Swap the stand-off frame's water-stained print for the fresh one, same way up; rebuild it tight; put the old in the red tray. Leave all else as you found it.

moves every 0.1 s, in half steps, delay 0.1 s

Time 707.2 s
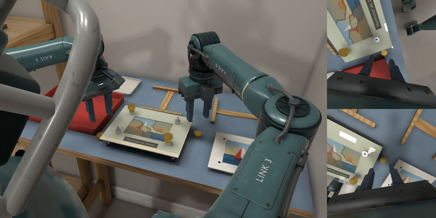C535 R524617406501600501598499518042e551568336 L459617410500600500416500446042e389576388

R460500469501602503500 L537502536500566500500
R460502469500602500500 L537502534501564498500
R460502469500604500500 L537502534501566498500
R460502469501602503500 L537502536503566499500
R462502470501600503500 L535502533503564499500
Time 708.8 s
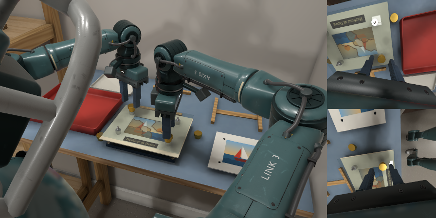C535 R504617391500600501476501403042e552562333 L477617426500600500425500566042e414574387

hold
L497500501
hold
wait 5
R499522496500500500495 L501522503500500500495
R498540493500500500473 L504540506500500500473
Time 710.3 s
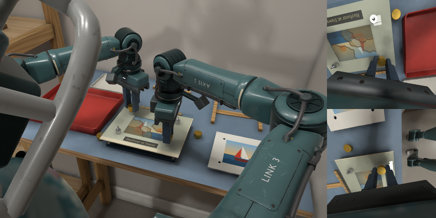C535 R504623390500600501478501402024e553564333 L477623427500600500423500564024e415577387

R500504500499406497500 L497502501500406500500
R500504500499386497500 L497502501499386502500
R500504500498380499500 L499502502499382502500
R500504500498380499500 L499502502499380502500
R500504500498380499500 L500502500499380502500
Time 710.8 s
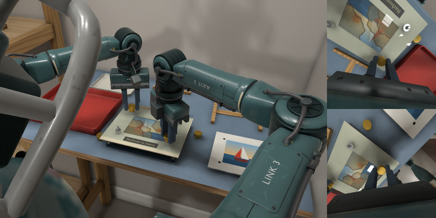C535 R504622390500600501570500429024e554567334 L477623427500600500405500469023e415577387

R499504502499378497500 L500502500499380502500
R499504502499378497500 L500502500500382500500
R499504502498380499500 L499502502499382502500
R499504502498380499500e500500500 L501502503499382502500
R499504502499380497500 L501500503499382502500
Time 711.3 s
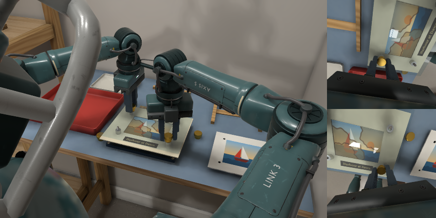C535 R504622390500600500594500533024e554569334 L477623427500600500487500401023e414577387

R499504502499380497500 L501502503500382500500
R497504501499380497500 L501500503500380500500
R497504501498380499500 L501500503500380500500
R497504501498378499500 L501500503500380500500
R497504501498380499500 L501500504500382500500
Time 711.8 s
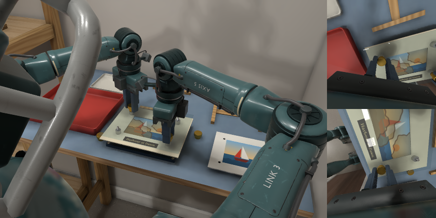C535 R504622390500600500512500599024e554570334 L477623427500600500583500445023e414577387

R498504499498380499500 L501500504499382502500
R498504499498380499500 L501502504499382502500
R498504499498380499500 L499500504501380503500
R498504499498380499500 L499500504502380501500
R498504499498378499500 L499500504501380503500
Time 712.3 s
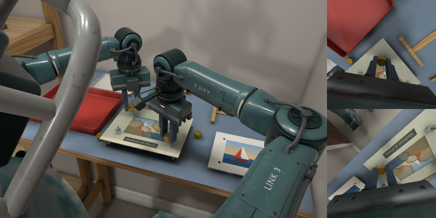C535 R504622391500600501423499563024e554572334 L477623427500600499591500541023e415578387

R498504499497378497500 L499500504499380502500
R498504499497380497500 L499500504499382502500
R498504499499386497510 L499500504499388502510
R500504500498430499509 L499500504500430500509
R500504500498474499500 L500500500500476500500
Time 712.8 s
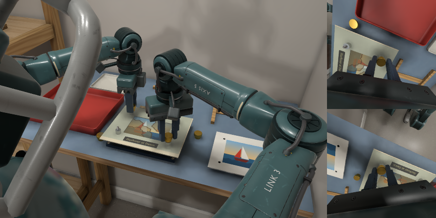C535 R504623391500600501408500461033e554574334 L477623428501600500507500600033e415578387

hold
R500498500500508500500e501490498 L500500500500510500500
R500500500500550500500 L500500500500550500500
R500500500500596500500 L500500500500594500500
R500500500502614501500 L500500500500614500500
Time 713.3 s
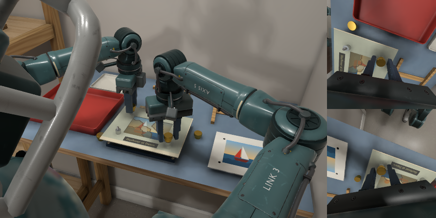C535 R504623390500600500401500484033e554573334 L477623427500600500531500595032e415578387

R500500500502618501500 L500500500501618498500
R500500500502618501500 L500500500501618498500
R500500500502618501500 L500500500501620498500
R500500500501618503500 L500502500500620500500
R500500500501618503500e501490498 L500500500500618500500
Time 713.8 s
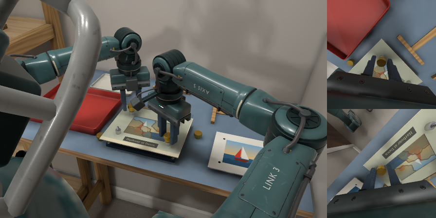C535 R504623390500600501451500587033e554572334 L477623427500600500600500503032e415577387

R500500500499620502500 L500500500501618498500
R500500500500618500500 L500500500501618498500
R500500500502618501500 L500500500501620498500
R500500500502618501500 L500500500501618498500
R500500500502620501500 L500500500500618500500
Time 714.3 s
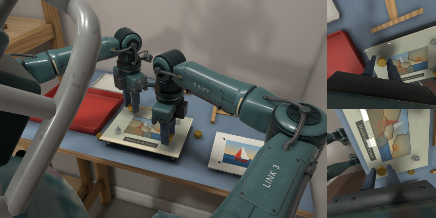C535 R504623391500600501548499588033e554570334 L477623427500600500555500417032e414577387

R500500500502618501500e497492501 L500500500500618500500
R500500500501620503500 L500500500501620498500
R500500500501618503500 L500500500501618498500
R500500500500618500500e498488499 L500500500500618500500
R500500500500618500500 L500500500500618500500
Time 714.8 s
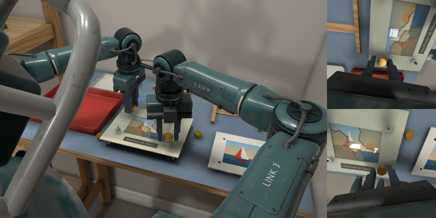C535 R504623390500600500599500484033e554568334 L477623427500600500441500419032e414576387

R500500500502620501500 L500500500501620498500
R500502500502618501500 L500500500501618498500
R500500500502620501500 L500500500500620500500
R500500500501620503500 L500500500500618500500
R500500500501618503500e499486497 L500500500500618500500
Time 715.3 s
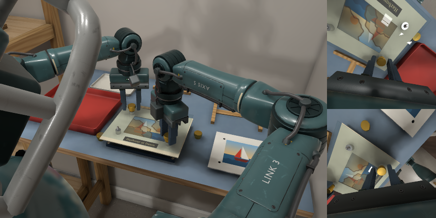C535 R504623390500600501528501404033e554566334 L477623427500600500402500519032e414576387

R500500500500610500489 L500500500500610500489
R500498500500570500500 L500500500500570500500
hold
L499502502500504500500
R502500501500492500500 L499502502500492500500
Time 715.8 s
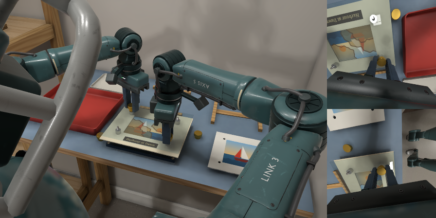C535 R504623390500600500476500403024e553564334 L477623427500600500425500566024e414576387

R502500501500450500497 L499502502500450500500
R502500501498406499500 L499502502500404500500
R502500501499386497500 L499502502499384502500
R500500500501380498500 L499502502499380502500
R500500500498382499500 L500502500500382500500
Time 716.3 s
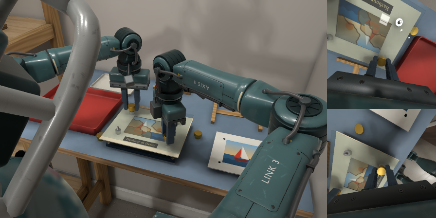C535 R504623390500600501554500416024e554567334 L477623427500600500400500491024e415576387

R500500500498380499500 L500502500500380500500
R500500500501382498500 L500502500499380502500
R500500500501382498500 L500502500499382502500
R499500502498380499500 L502502501500382500500
R499500502498382499500 L501502503500382500500
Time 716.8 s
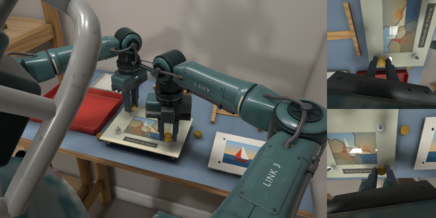C535 R504623390500600500599500512024e554569334 L477623427500600500465500406024e414576387

R499500502498382499500e500502500 L501502503499382502500
R499500502498380499500 L501502503499380502500
R500500500500382500500 L501500503502382501500
R500500500500382500500 L501500503502382501500e499510502
R500500500499380497500 L501500503500380500500
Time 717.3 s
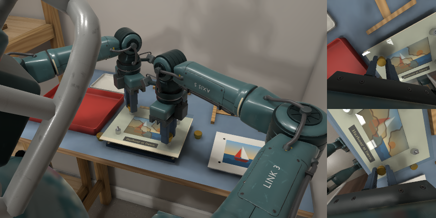C535 R504623390500600500533500595024e554570334 L477623427500600500569500428024e414577387

R498500499499382497500 L501500503500382500500
R498500499498382499500 L501500504501380503500
R500500500498380499500 L501500504501380503500
R500500500498380499500 L501500504502382501500
R500500500498380499500 L501500504500380500500
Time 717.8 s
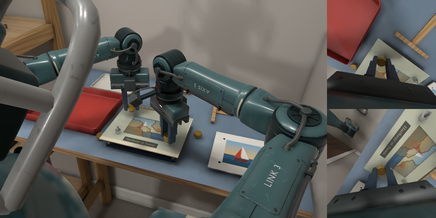C535 R504623390500600501429500570024e554571334 L477623427500600500595500530024e415578387

R500500500498382499500 L499500504500380500500
R500500500498382499500 L499500502502382501500
R500500500499380497500 L499500502501380503500
R500500500499390497500 L499500502499390502500
R500500500498430499500 L499500502500430500500
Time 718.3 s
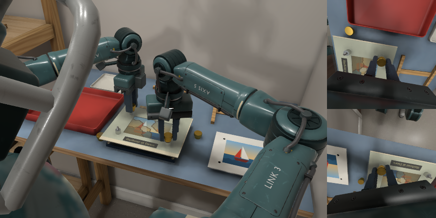C535 R504623390500600501405500469024e554573334 L477623427500600500517500599024e415579387

L499500502500476500500
R500500500500496500500
hold
hold
R500500500500502500508 L499500502500500500508
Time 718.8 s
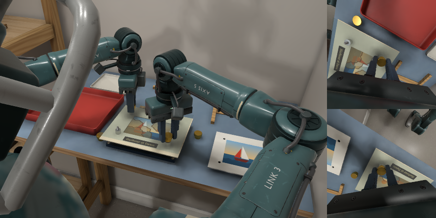C535 R504623390500600500409500459024e554573334 L477623427500600500506500600024e415579387

hold
hold
L500500500
R500500500500508500500 L500500500500510500500
R500500500500548500500 L500500500500550500500
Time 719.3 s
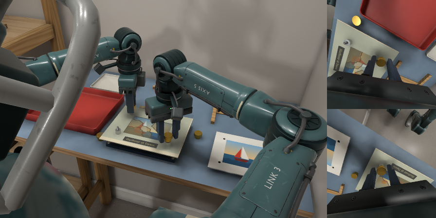C535 R504623390500600500408500462032e554573334 L477623427500600500508500600032e415579387

R500500500500594500500 L500500500500594500500
R500500500502616501500 L500500500501614498500
R500502500502618501500 L500500500501618498500
R500502500500618500500 L500500500501618498500
R500500500499618502500 L502500501501620498500
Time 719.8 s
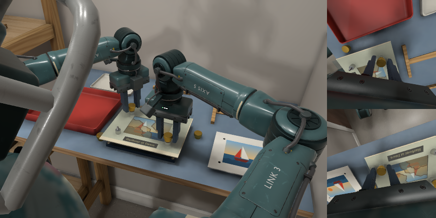C535 R504623390501600500419500558032e554573335 L477623427500600499589500546032e415578387

R500500500501618503500 L500500500501618498500
R500500500502618501500e501488498 L500500500502618501500
R500500500502618501500 L500500500502618501500
R500498500502618501500 L500500500501618498500
R500500500502618501500 L500500500499618497500
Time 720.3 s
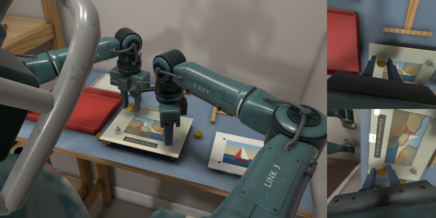C535 R504623390500600501516499599032e554571334 L477623427500600500580500440032e414577387

R500500500502618501500 L500500500500618500500
R500500500501618503500 L500500500500618500500
R500500500501618503500 L500500500501618498500
R500502500500620500500 L500500500501620498500
R500500500500620500500 L500500500501620498500
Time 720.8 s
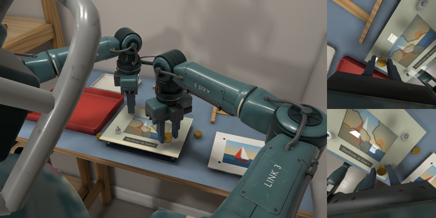C535 R504623390500600500596500528032e554571334 L477623427500600500481500402032e414576387

R500500500502618501500 L500500500500618500500
R500500500502618501500e501490498 L500500500500618500500
R500500500501618503500 L500500500500618500500
R500500500501620503500 L500500500501620498500
R500500500500620500500 L500500500501620498500
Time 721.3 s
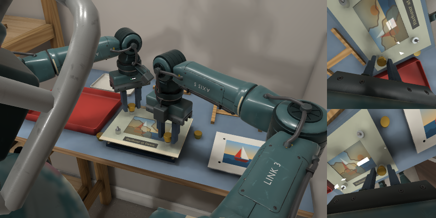C535 R504623390500600501567501426032e554569334 L477623427500600500403500474032e414576387

R500500500500620500500 L500500500500620500500
R500500500502618501500 L500500500500618500500
R502500501502610501489e501486496 L500500500500610500489
R500500500500570500500 L500500500500570500500
R498500499500524500500 L500500500500524500500
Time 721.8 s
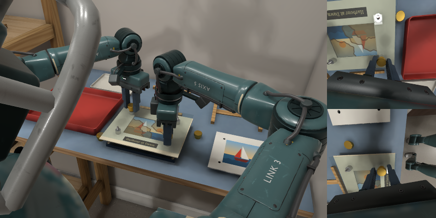C535 R504623390501600501477501403032e554567334 L477623427500600500424500565024e414575387

R500500500
hold
hold
hold
hold
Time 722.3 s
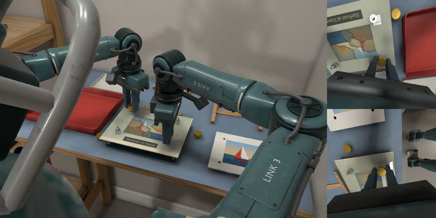C535 R504623390501600500476501403024e554567334 L477623427500600500425500566024e414575387

R500500500500492500500 L500500500500492500500
R500500500500450500500 L500500500500450500500
R500500500500406500500 L500500500500406500500
R500500500498386499500 L500500500499386502500
R500500500498382499500 L500500500499382502500
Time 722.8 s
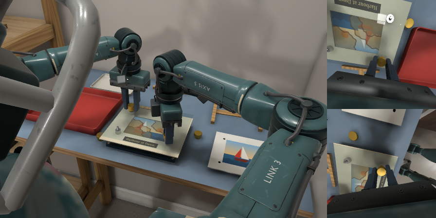C535 R504623391500600501534501406024e554568334 L477623427500600500401500513024e414576387

R500500500498382499500 L500500500500382500500
R500500500499382497500 L500500500500382500500
R500500500499382497500 L502500501499382502500
R500500500498382499500 L502500501499382502500
R500500500498380499500 L502500501500380500500
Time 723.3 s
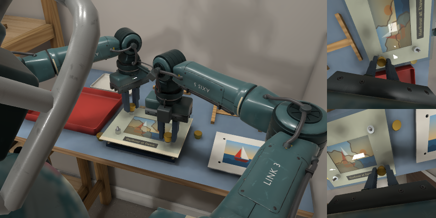C535 R504623391500600500599500489024e554570334 L477623427500600499445499417024e414576387

R500500500498380499500 L502500501500380500500
R501500498499382497500 L502500501502382501500
R501500498501382498500 L504500501502382501500
R500500500498382499500 L503500503500382500500e504510501
R500500500498380499500 L503500503500380500500
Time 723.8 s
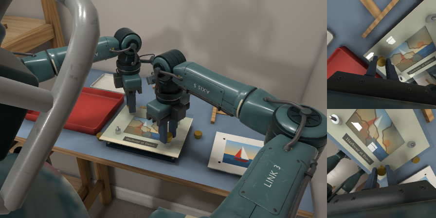C535 R504623391500600501562499578024e554571334 L477623427500600500541500409024e414576387

R500500500498380499500 L501500503500380500500
R500500500498382499500 L501500503502382501500
R500500500498382499500 L501500503500382500500
R500500500498382499500 L501500504500380500500
R500500500499382497500 L501500504499380502500
